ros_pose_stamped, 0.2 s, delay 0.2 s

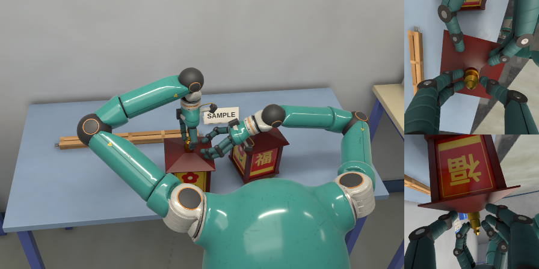R 380 131 200, 2 87 -49, -99 9 13, 50, tips 0 -34 146, 12 33 147, -12 33 147. L 381 184 230, 0 0 -100, -99 -13 0, 27, tips 0 23 145, 12 -23 147, -12 -21 146. Base. Camera -668 324 1241, 72 -12 -68, -14 -99 3
right_pose: {position: {x: 0.3802, y: 0.1309, z: 0.2000}, orientation: {x: -0.556, y: 0.660, z: 0.380, w: 0.333}}
right_gripper: {position: 0.0500}
right_thumb: {thumb_x: 0.0000, thumb_y: -0.0341, thumb_z: 0.1457}
right_index: {index_x: 0.0115, index_y: 0.0330, index_z: 0.1469}
right_middle: {middle_x: -0.0115, middle_y: 0.0331, middle_z: 0.1468}
left_pose: {position: {x: 0.3809, y: 0.1840, z: 0.2299}, orientation: {x: -0.752, y: 0.659, z: 0.000, w: 0.002}}
left_gripper: {position: 0.0270}
left_thumb: {thumb_x: 0.0000, thumb_y: 0.0226, thumb_z: 0.1450}
left_index: {index_x: 0.0115, index_y: -0.0225, index_z: 0.1470}
left_middle: {middle_x: -0.0115, middle_y: -0.0206, middle_z: 0.1463}
base: {forward: 0.0000, left: 0.0000, turn_left: 0.000}

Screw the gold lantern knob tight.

right_pose: {position: {x: 0.3798, y: 0.1312, z: 0.1935}, orientation: {x: -0.555, y: 0.665, z: 0.381, w: 0.324}}
right_gripper: {position: 0.0522}
right_thumb: {thumb_x: 0.0000, thumb_y: -0.0354, thumb_z: 0.1457}
right_index: {index_x: 0.0115, index_y: 0.0334, index_z: 0.1466}
right_middle: {middle_x: -0.0115, middle_y: 0.0334, middle_z: 0.1468}
left_pose: {position: {x: 0.3824, y: 0.1828, z: 0.2292}, orientation: {x: -0.968, y: 0.252, z: 0.001, w: -0.001}}
left_gripper: {position: 0.0293}
left_thumb: {thumb_x: 0.0000, thumb_y: 0.0238, thumb_z: 0.1450}
left_index: {index_x: 0.0115, index_y: -0.0223, index_z: 0.1470}
left_middle: {middle_x: -0.0115, middle_y: -0.0228, middle_z: 0.1463}
base: {forward: 0.0000, left: 0.0001, turn_left: 0.000}
